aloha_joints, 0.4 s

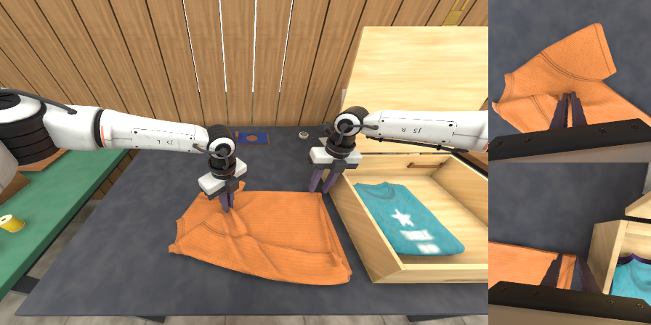R joints 103 43 -116 88 -80 73 -138, 515 -261 837, 0 0 -100, 0 -100 0, 35. L joints 99 18 -112 93 -82 71 -66, 453 54 820, 0 0 -100, 67 -74 0, 9. Torso joints 311. Base. Head 0 42. Camera 154 0 1286, 74 0 -67, 0 -100 0
[1.727, 0.311, -1.950, 1.626, -1.433, 1.236, -1.144, 0.07, 1.789, 0.745, -2.023, 1.535, -1.391, 1.277, -2.412, 0.27, 0.311, 0.000, 0.000, 0.000, -0.001, 0.734]

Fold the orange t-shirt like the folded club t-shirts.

[1.732, 0.315, -1.948, 1.633, -1.430, 1.240, -1.141, 0.01, 1.789, 0.745, -2.023, 1.536, -1.392, 1.277, -2.412, 0.27, 0.311, 0.000, 0.000, 0.000, 0.001, 0.735]
